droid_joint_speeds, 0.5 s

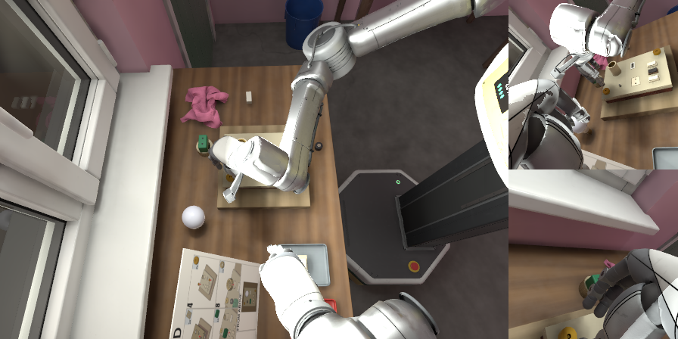R joints 56 12 -64 84 21 -110 112, 665 -4 140, 0 0 -100, 70 -71 0, 32, tips 15 26 134, 26 75 135, 7 75 136, -11 43 72. L joints 28 66 -18 130 83 -74 -4, 531 269 288, 0 0 -100, -51 86 1, 73, tips 9 10 133, 16 -111 135, 7 -47 80, -11 -43 71. Torso joints 800. Base. Camera 578 290 871, 2 -37 -93, -100 0 -3

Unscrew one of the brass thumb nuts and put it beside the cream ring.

[0.01, -0.02, -0.03, -0.07, 0.04, 0.00, 0.11, 0.69, 0.000, 0.000, 0.000, 0.000, 0.000, 0.000, 0.000, 0.000, 0.000, 0.000, 0.000, 0.000, 0.00, 0.00, 0.00, 0.00, 0.01, 0.00, 0.00, 0.30, 0.000, 0.000, 0.000, 0.000, 0.000, 0.000, 0.000, 0.000, 0.000, 0.000, 0.000, 0.000, -0.002, 0.000, 0.000, 0.000]
